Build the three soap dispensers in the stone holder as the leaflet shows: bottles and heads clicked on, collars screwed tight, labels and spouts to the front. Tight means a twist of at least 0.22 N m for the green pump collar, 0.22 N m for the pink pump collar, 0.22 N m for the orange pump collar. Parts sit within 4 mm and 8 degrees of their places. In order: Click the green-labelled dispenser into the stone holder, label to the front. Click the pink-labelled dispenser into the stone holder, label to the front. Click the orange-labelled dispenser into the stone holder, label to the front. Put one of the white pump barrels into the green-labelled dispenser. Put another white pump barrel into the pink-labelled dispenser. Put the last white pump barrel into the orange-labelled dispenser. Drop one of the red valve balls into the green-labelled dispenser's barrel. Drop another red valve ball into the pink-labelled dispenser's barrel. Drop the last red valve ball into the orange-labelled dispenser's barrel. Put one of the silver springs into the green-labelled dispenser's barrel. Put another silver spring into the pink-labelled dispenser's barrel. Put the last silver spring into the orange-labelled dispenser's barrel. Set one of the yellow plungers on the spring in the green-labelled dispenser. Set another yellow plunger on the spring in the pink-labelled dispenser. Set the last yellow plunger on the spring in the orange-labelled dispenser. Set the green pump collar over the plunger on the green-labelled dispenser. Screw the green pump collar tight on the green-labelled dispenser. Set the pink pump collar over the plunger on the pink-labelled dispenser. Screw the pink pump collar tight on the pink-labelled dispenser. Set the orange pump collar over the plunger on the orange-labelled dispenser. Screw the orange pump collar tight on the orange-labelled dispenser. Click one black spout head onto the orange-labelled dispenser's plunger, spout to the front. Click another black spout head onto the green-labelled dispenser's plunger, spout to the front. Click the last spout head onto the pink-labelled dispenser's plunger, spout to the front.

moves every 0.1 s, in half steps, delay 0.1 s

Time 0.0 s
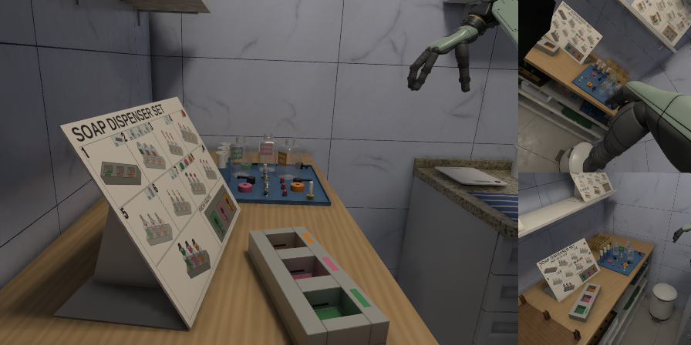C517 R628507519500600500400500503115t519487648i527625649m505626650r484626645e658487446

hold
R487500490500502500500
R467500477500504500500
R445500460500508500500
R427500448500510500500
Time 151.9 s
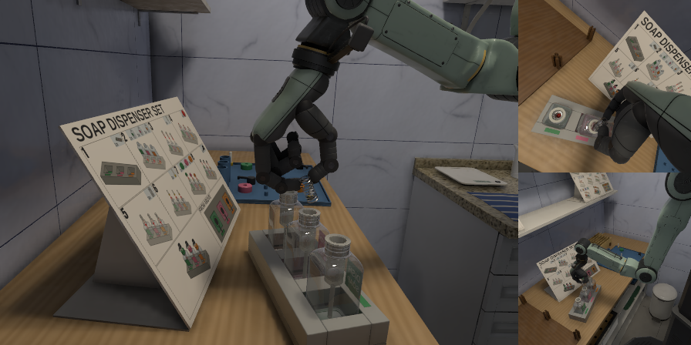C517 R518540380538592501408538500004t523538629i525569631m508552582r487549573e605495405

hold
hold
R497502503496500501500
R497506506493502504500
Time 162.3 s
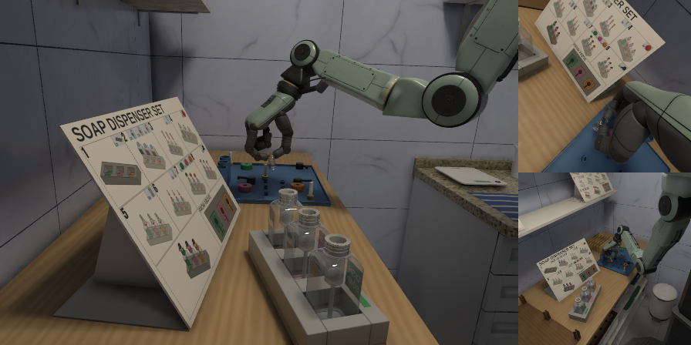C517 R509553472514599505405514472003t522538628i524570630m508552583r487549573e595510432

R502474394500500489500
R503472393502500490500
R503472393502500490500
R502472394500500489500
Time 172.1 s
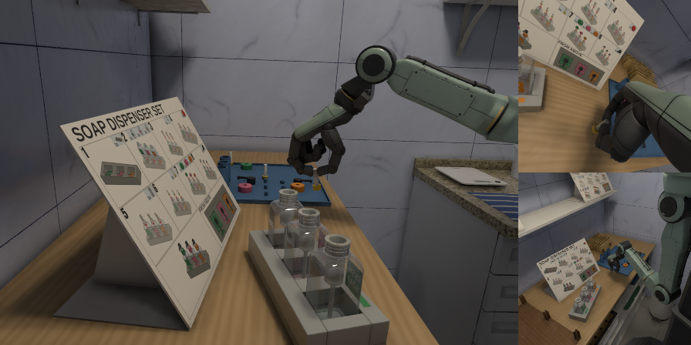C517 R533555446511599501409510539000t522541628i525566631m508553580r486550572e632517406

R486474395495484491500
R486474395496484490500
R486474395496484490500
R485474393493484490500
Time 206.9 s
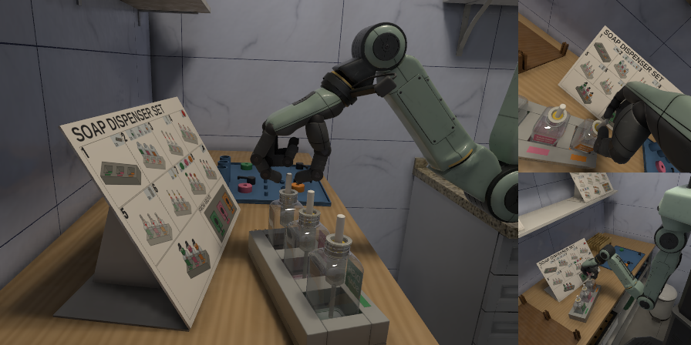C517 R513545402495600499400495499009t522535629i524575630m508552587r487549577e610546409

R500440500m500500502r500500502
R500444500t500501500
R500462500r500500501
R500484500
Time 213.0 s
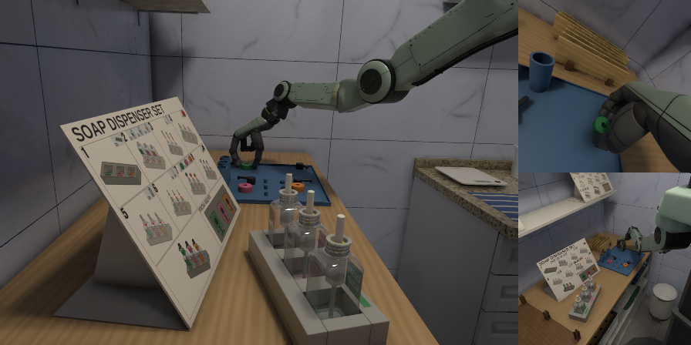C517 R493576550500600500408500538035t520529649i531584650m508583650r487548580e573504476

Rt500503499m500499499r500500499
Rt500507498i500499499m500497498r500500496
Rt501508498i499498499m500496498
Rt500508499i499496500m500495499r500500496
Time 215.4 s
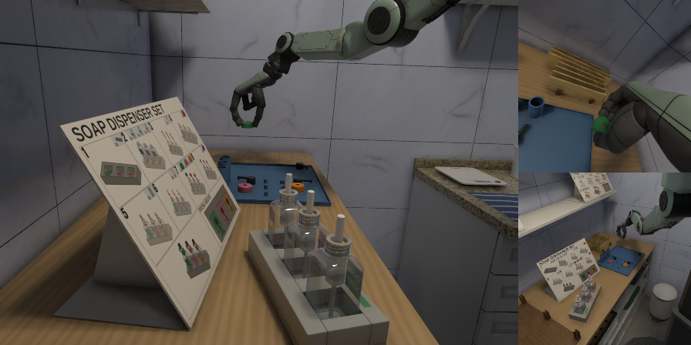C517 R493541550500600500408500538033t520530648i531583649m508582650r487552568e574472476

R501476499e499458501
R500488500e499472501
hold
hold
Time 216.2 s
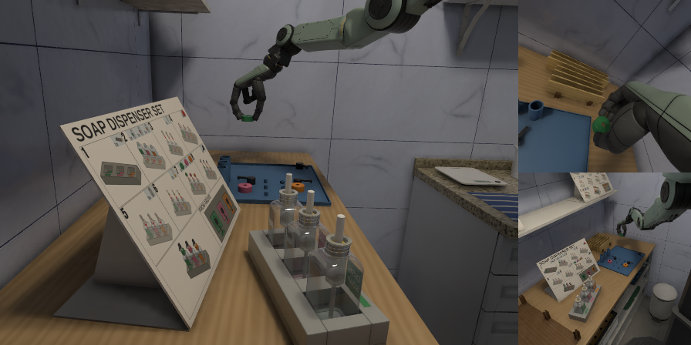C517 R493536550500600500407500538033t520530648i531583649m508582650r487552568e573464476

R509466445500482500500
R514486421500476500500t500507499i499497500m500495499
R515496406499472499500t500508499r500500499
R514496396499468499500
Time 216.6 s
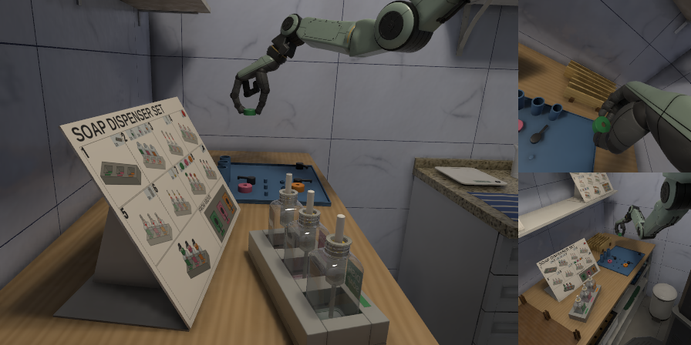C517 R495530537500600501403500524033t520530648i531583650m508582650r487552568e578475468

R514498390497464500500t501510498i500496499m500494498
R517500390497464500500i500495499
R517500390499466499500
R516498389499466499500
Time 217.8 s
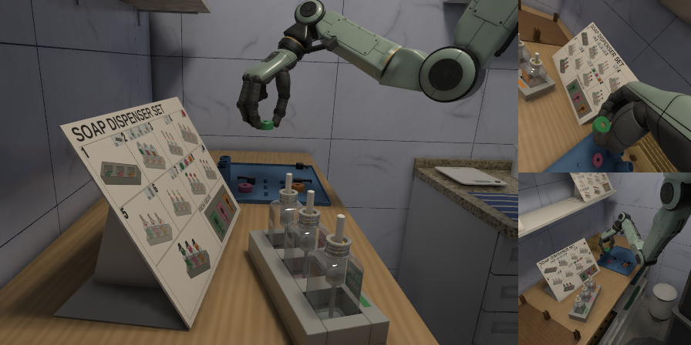C517 R505528466499600501413500450032t520531649i531582650m508582650r487552567e592499435

R514498390499466499500
R516500389497466497500
R517498390497466500500
R516498392497466500500
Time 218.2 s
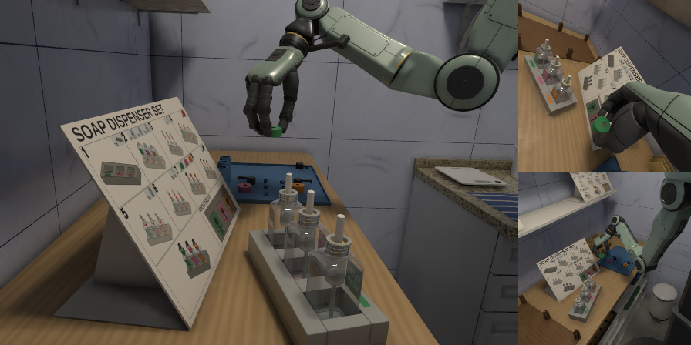C517 R509528442500600501429501430032t520531649i531582650m508582650r487552567e595501427

R516498392499464499500
R516498389499464499500
R516498389497466500500
R517498390497466500500
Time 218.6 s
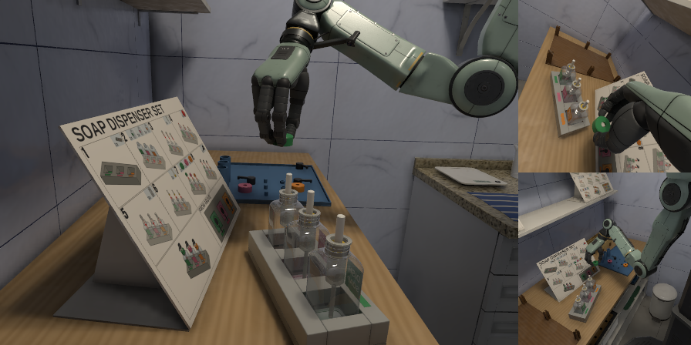C517 R512527419500600501449501414032t520531649i531582650m508582650r487552567e597503420

R516498392497466500500
R516498392499466499500
R516498389499466499500
R516498389497466500500
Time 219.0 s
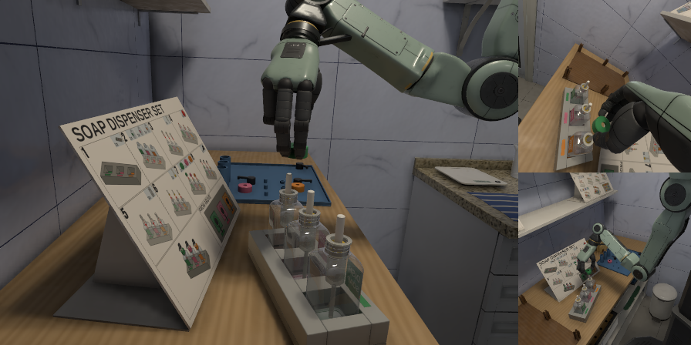C517 R516527395500600501473501404032t520531649i531582650m508582650r487552567e597504414

R514498390497466500500
R516498392497466500500
R517500393497466500500
R516504397499468499500
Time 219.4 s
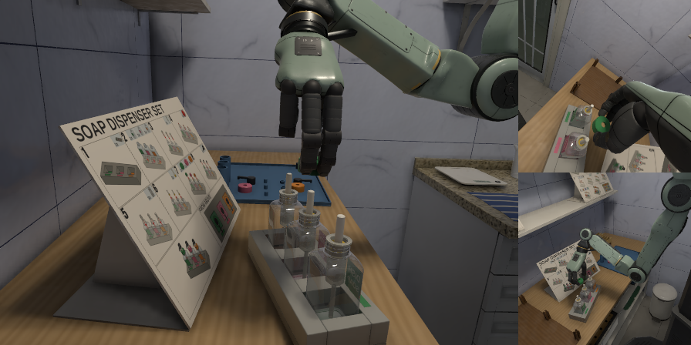C517 R520527371500600501498501400032t520531649i531582650m508582650r487552567e594503408

R511514421497476500500
R505530456497486500500
R503530483497494500500
R502514496
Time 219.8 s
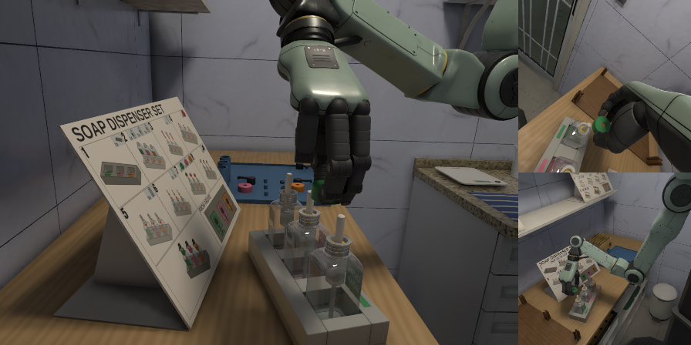C517 R522531357500600501513501401032t520531649i531582650m508582650r487552567e592502403

R500502500t500508498i499497499
Rt500506499m499495499
hold
R504502502494500500500
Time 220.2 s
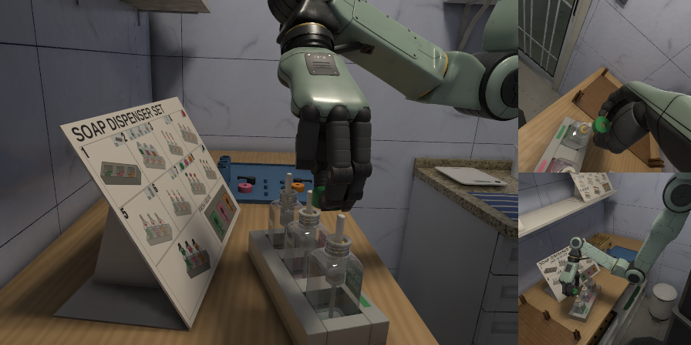C517 R522532357500600500514500401032t520530649i531582649m508582650r487552567e592502403

R508506506486500497500i500498500m500496499r500500501
R512510510476500495500
R515514513470500495500
R515516513468500495500
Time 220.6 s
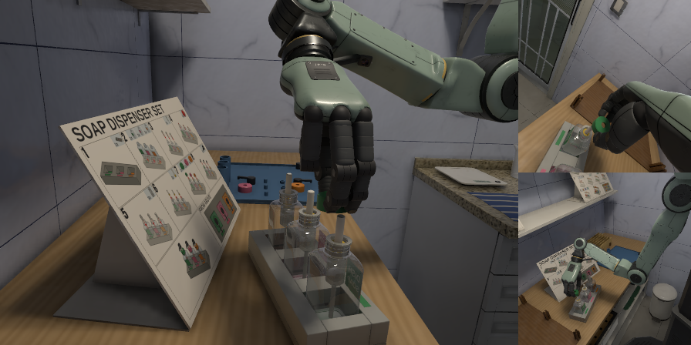C517 R524533358502599487514487402033t520530649i531582650m508581650r487552568e595503405

R511520512468500495500
R504520507472500496500
R501516504479500495500
R500512503489500497500
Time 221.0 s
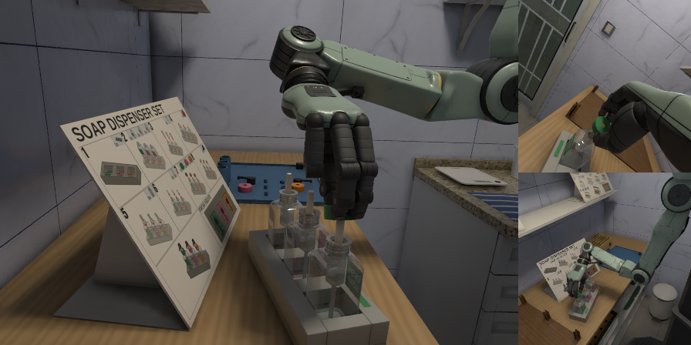C517 R526537359506593465513464407033t520530649i531582650m508581650r487552568e599504409

R500512500
R502510496
R503504492
R502502490507498502500
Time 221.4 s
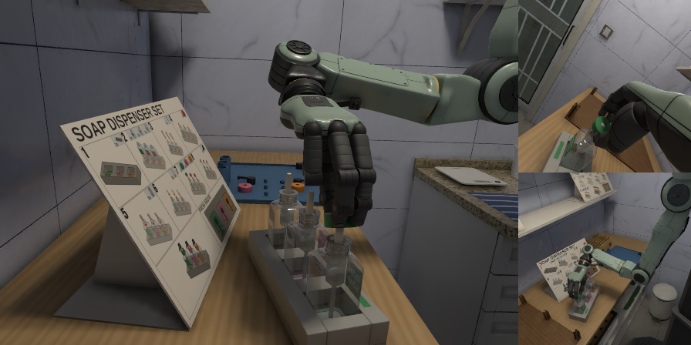C517 R526539359507592462512461409033t520530649i531582650m508581650r487552568e599504409

R500502492523498503500
R500502494532500505500
R502502496532500505500
R502502496532500505500
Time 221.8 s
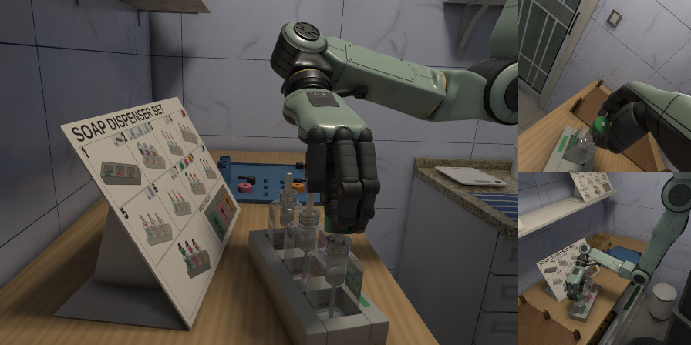C517 R526540358504598479514478403033t520530649i531582650m508581650r487552568e599504407

R502502496532500505500
R500500497524500502500
R500500500511500500500
R500500500
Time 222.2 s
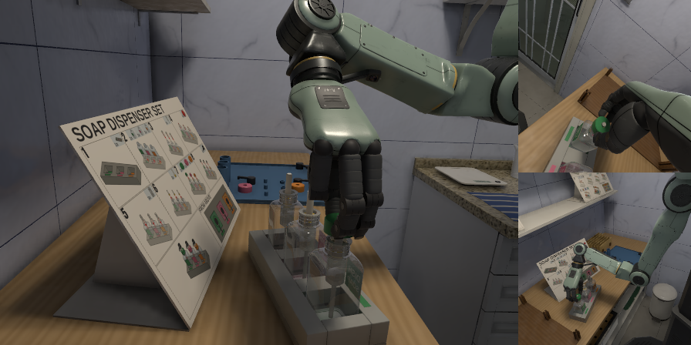C517 R526541358502600499514498401033t520530649i531582650m508581650r487552568e598504404

hold
hold
R500506500
R500516500
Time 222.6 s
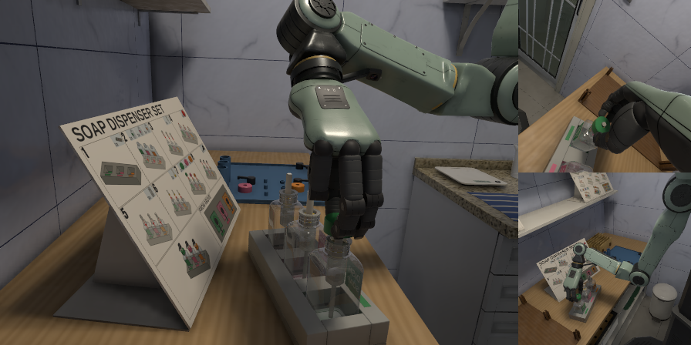C517 R526541358502600499514499401033t520530649i531582650m508581650r487552568e598504404

R500522500
R501520501
R501512501
R500506500
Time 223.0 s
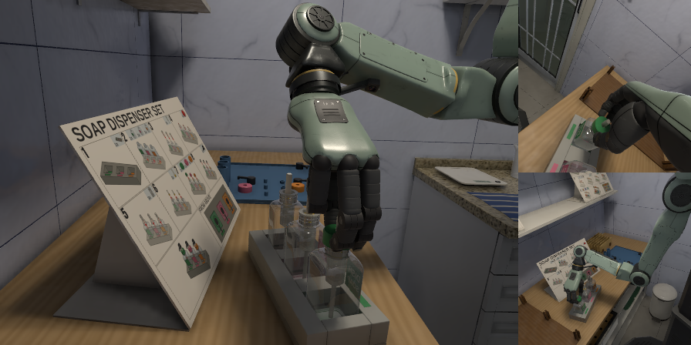C517 R526545358502600499514499401033t520530649i531582650m508581650r487552568e598504404

hold
Rt500509498i499497499m500495498r500500499
Rt500510498i499496499m500494498
R500502500500508500500
R500502500500520500500
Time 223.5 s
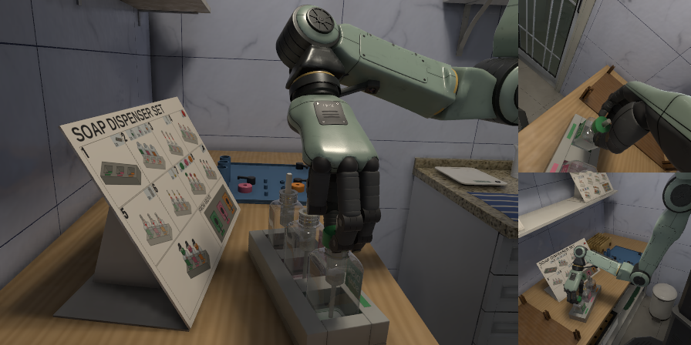C517 R526545358502600499513499401032t520530649i530582650m508581650r487552567e598504405

R501502501500536500500
R501502501500550500500
R501502499500558500500
R501502499501562501500
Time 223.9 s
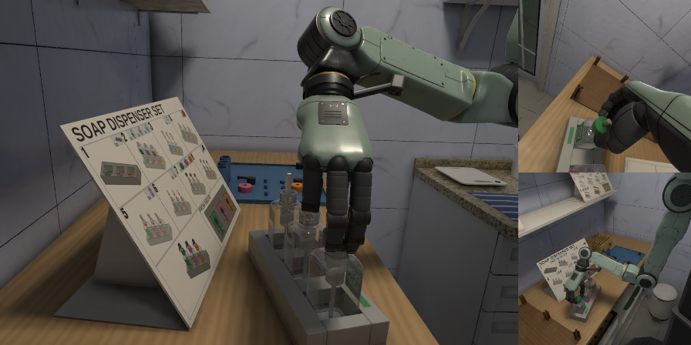C517 R526545358502600498484499401032t519530649i530582650m508581650r487552567e606506406

R503502500500562503500
R503502500499560501500
R501502499500560500500
R501502499500560500500
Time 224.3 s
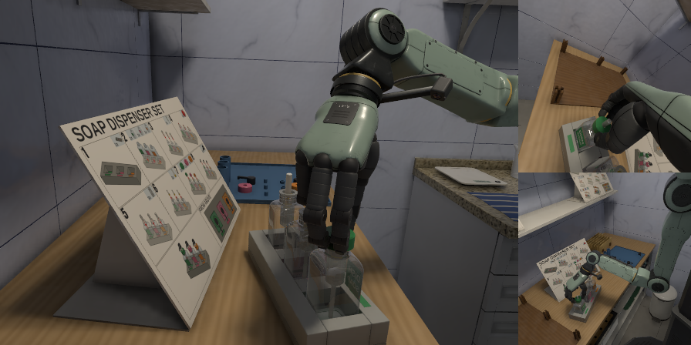C517 R527545358501600498442499419032t518530649i530581650m508581650r487552567e619507408

R503502500500560500500
R501502499500560500500
R501502499501558501500
R501502499501556501500t503510498
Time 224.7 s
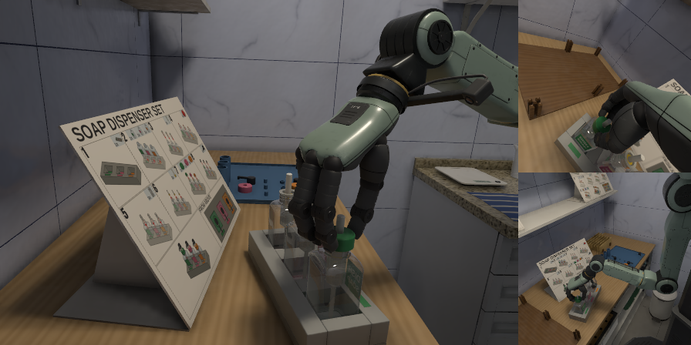C517 R527545358500600498412499452032t518530649i530581650m508582650r487552567e627507411

R501502499500556500500
R501502499500556500500
R501502499500556500500
R501502499500558500500
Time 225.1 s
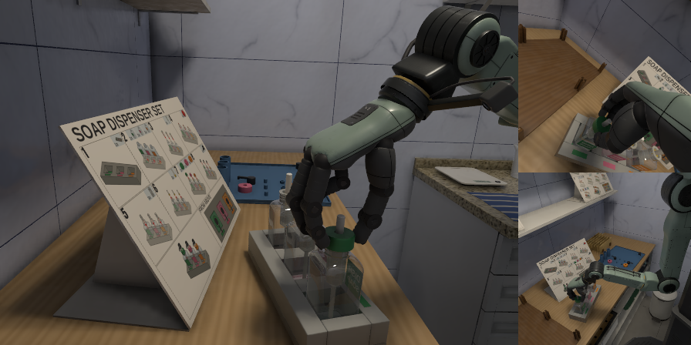C517 R527545358499600498400498492032t519531649i530582650m508582650r487552567e628507412

R502502496501560499500
R502502496501562499500
R500504497500562500500
R500502497500560500500
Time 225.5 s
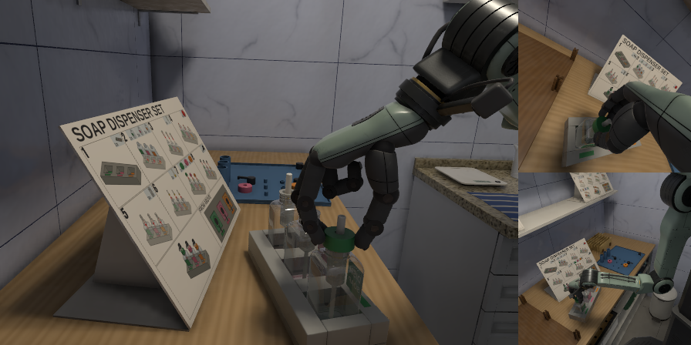C517 R527546357498600499407498536032t519531649i530582650m508582650r487552567e622507408

R500502497501560499500
R499502499501560499500
R499502499501558499500t501506499i500497499m500496499
R500502497500546497500t500501500i500499500m500499500
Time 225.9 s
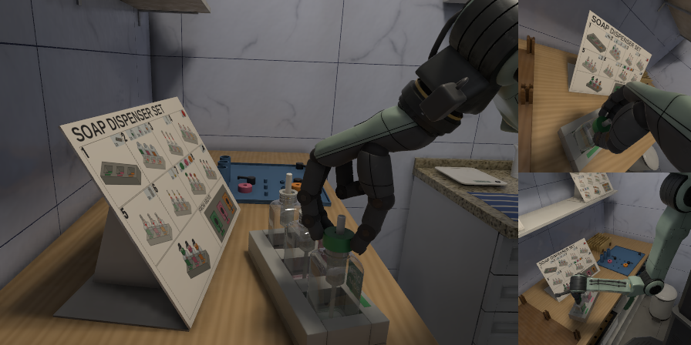C517 R526546357497600500432498573032t520531649i530582650m508582650r487552567e613506399

R500502497500530497500t500499500i500501500m500501500
R499502499500516500500
R500500500500506500500t500499500i500501500m500501500
Ri500502500m500501500
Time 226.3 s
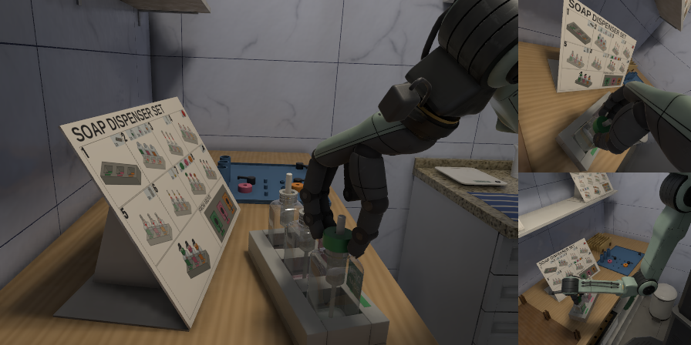C517 R526546357498600501447498585035t519529649i531583650m508583650r487552567e607504393

Rt501496500i500504500m500504500
Rt500494500i500506500m500506500r500498504
Ri500504500r500499506
R500500500500496500500t500497500r500499508
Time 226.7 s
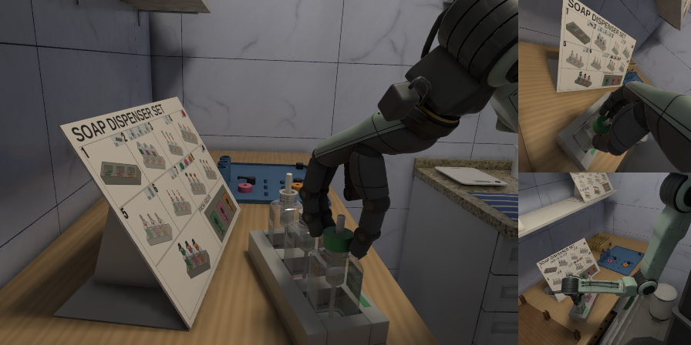C517 R526546357498600501447498585045t519525649i531588650m508588650r487550570e607504393

R499500501500480497500r500499507
R498500504499462496500r500499505
R500500503499442496500r500499504
R500500503500428500500
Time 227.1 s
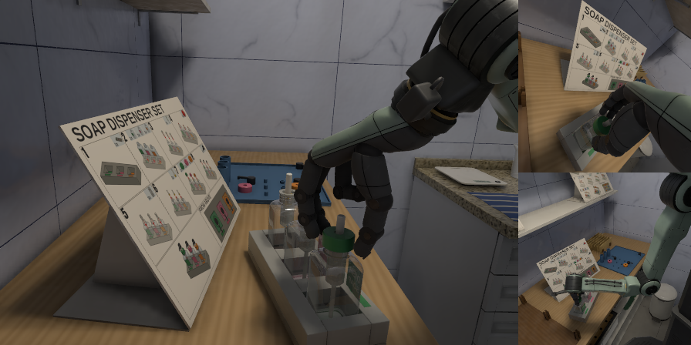C517 R526546357500600500431500572047t519523649i531589650m508590650r487549578e610505396

R501500501499422501500
R500500500499422501500
R500500500499428501500
R500500500499434501500
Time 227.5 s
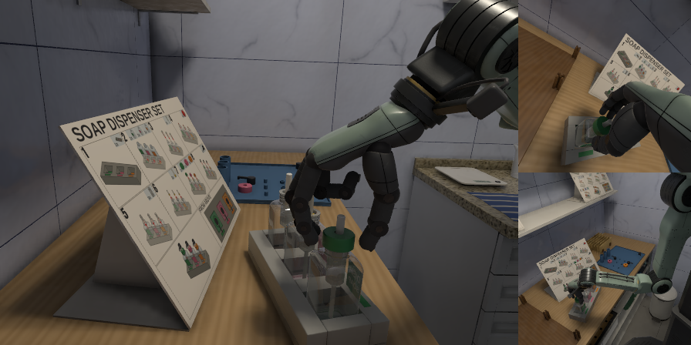C517 R526546358501600501403501522047t519523649i531589650m508590650r487549580e620507407

R500500500499436501500
R500500500499440501500
R499498501499442501500
R500500503497442500500
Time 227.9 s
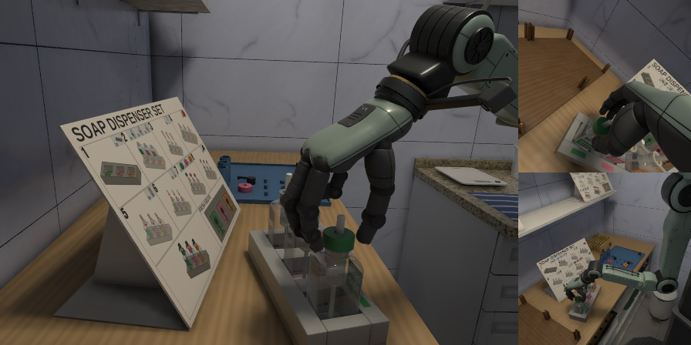C517 R526546357500600501403500475047t519523649i531589650m508590650r487549580e626507411

R500500500497444500500
R500500500500444500500
R499500501500440500500
R499500501500438500500
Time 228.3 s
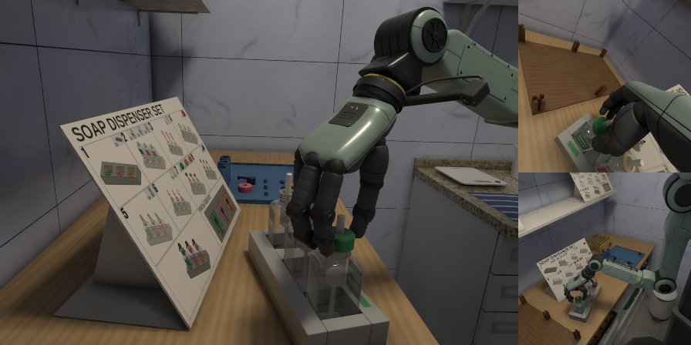C517 R526546358500600500423500436047t519523649i531589650m508590650r487549580e626507410

R500500500500436500500
R500500500500432500500
R499500501500428500500
R499500501500424497500
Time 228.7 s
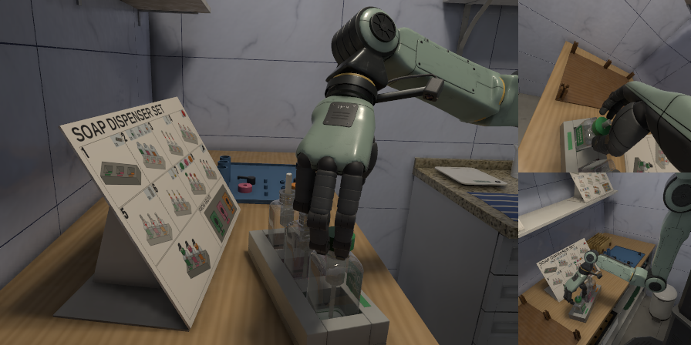C517 R526546357499600500463500407047t519523649i531589650m508590650r487549580e616507408

R500500500500424497500t500502500i500499500m500498500
R500500500501438499500t500505500i500496500m500495500
R500500500501456499500t500505500
R500500500501478499500t500505500i500496500m500495500
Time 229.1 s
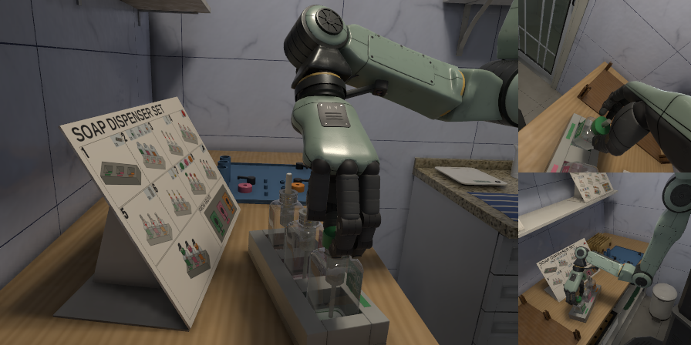C517 R526546358499600500513500401042t520526649i531587650m508586650r487549580e601505405

R500498500500494500500t500504500i500496500m500495500
Rt500499500i500496500
Rt500503499i500501500m500500499r500500499
R500502500500504500500t500508499i500499500m500499499r500500497
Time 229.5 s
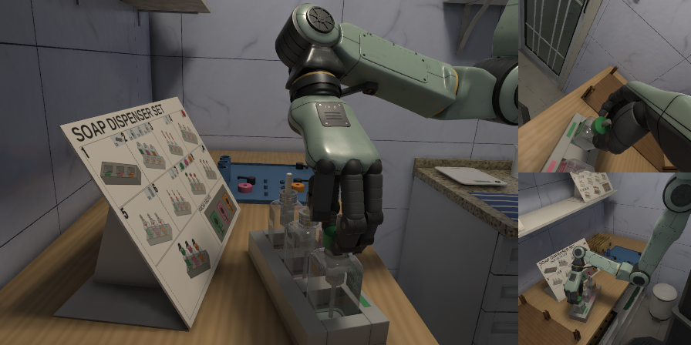C517 R526546358500600500519500402035t520527649i531582650m508581650r487549580e598504404

R500504500500514500500t501513497i499497499m500497498r500500496
R501504499500528500500m500496499r500500496
R501504499501544499500t501513497i500495499m500495499r500500497
R501502499500556500500r500500497
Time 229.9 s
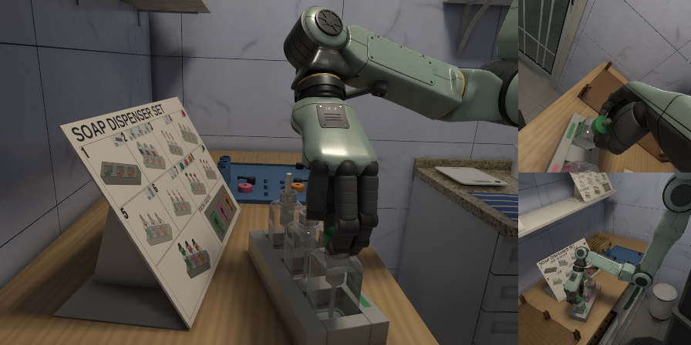C517 R526546358500600500504500400032t519530648i530582649m508581649r487549575e601504405

R501502499500560500500r500500497
R501504499500562500500i499496499r500501497
R500504497500562500500t503512498r500501497
R502502496500562500500r500501497
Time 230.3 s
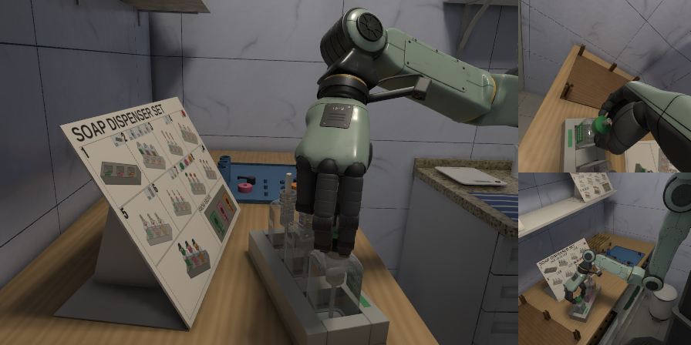C517 R526546358501600500460500408032t518530648i531581649m508581649r487549571e613507407

R501504499500562500500
R501504499500562503500r500501498
R502504496501560501500
R500504497500558500500
